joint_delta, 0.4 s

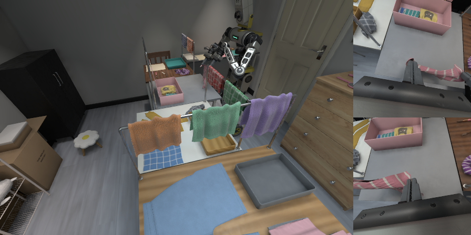R joints 23 23 -47 135 6 -100 44, 400 -77 994, 66 13 -74, 20 -98 0, 2. L joints 39 29 -50 139 22 -115 63, 391 118 1036, 60 0 -80, 0 -100 0, 1. Torso joints 486. Base. Camera 981 1453 1583, -12 -76 -64, -98 21 -6

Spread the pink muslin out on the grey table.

R500500500500500500500501 L500500500500500499500499 B500500500
